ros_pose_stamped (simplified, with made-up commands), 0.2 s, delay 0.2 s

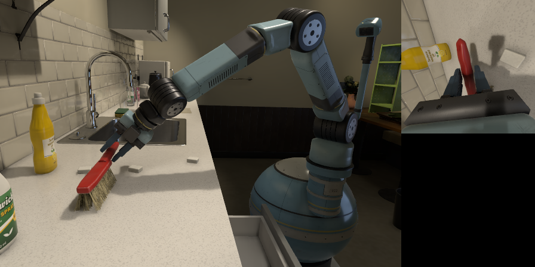R 490 -832 68, -6 -71 -70, -6 71 -71, 30. Camera 1209 -625 314, -97 6 -25, 5 100 3
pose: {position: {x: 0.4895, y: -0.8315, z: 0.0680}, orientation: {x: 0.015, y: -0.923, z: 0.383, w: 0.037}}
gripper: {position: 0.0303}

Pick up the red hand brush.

pose: {position: {x: 0.4652, y: -0.8539, z: 0.1003}, orientation: {x: 0.016, y: -0.910, z: 0.414, w: 0.028}}
gripper: {position: 0.0000}
